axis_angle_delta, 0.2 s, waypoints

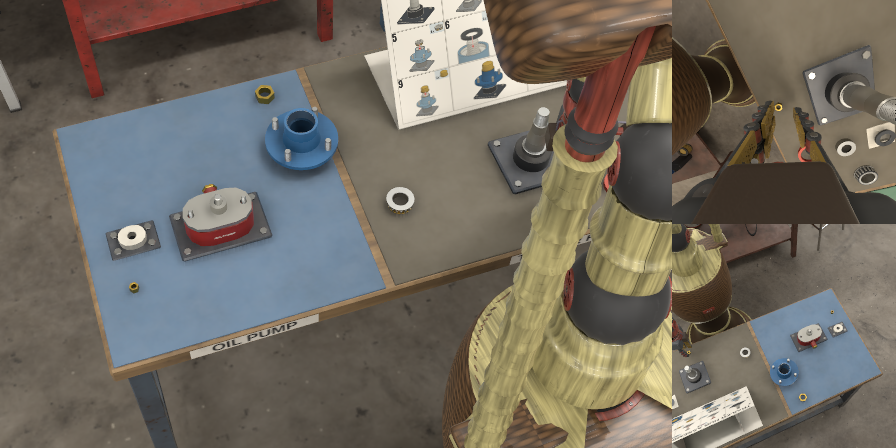R 374 -174 71, 0 1 -100, 93 -37 0, 30. Camera -410 563 1517, 50 -21 -84, -37 -93 1

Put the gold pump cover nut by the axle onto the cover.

position: -0.1 -0.2 -2.5; rotation: -0.20 0.03 0.98 2.3
